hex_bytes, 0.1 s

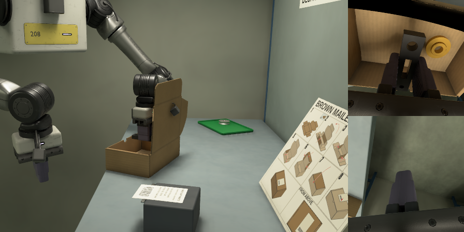R -296 321 788, 1 99 14, -84 9 -53, 0. L -87 342 1197, 0 100 0, -41 0 -91, 24. Base. Camera 1253, 0 22 98, 100 -2 0

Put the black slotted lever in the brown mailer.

800800800800800800FFF8068148E47F57ED7FAFEA800800800
